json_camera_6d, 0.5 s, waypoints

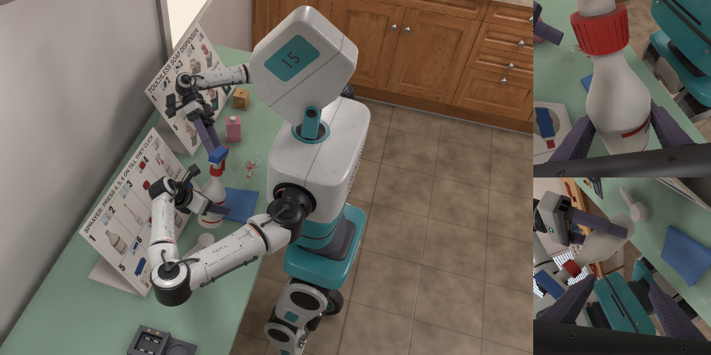R -155 -75 1698, 42 88 -22, 26 12 96, 90. L -153 83 1655, 47 18 87, 76 43 -50, 73. Base. Camera 1457, 3 -64 -76
{"right": {"position": [-0.155, -0.075, 1.698], "rotation": [-0.868, 0.462, 0.183, 0.264, 0.117, 0.957], "gripper": 0.090}, "left": {"position": [-0.153, 0.083, 1.655], "rotation": [0.460, -0.886, -0.059, 0.756, 0.426, -0.498], "gripper": 0.073}, "base": [0.000, 0.000, 0.000]}

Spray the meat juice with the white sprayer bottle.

{"right": {"position": [-0.155, -0.075, 1.698], "rotation": [-0.867, 0.463, 0.183, 0.264, 0.117, 0.957], "gripper": 0.090}, "left": {"position": [-0.158, 0.065, 1.635], "rotation": [0.368, -0.840, -0.398, 0.743, 0.523, -0.417], "gripper": 0.063}, "base": [0.000, 0.000, 0.000]}
